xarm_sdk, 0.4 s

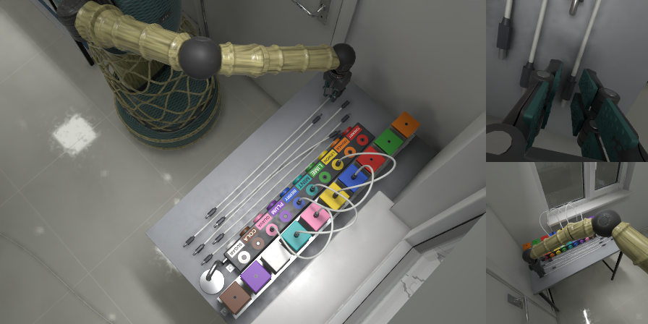R 802 227 60, 5 0 -100, -100 4 -5, 22. Base. Camera 1115 -548 1630, -23 22 -95, 74 67 -2
arm.set_servo_cartesian([802.0, 227.4, 59.6, -177.3, 0.0, -92.1])
arm.set_gripper_position(169)
base.move(0.0, 0.0, 0.0)

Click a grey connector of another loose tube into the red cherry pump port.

arm.set_servo_cartesian([795.4, 227.8, 24.2, -177.4, 0.4, -92.1])
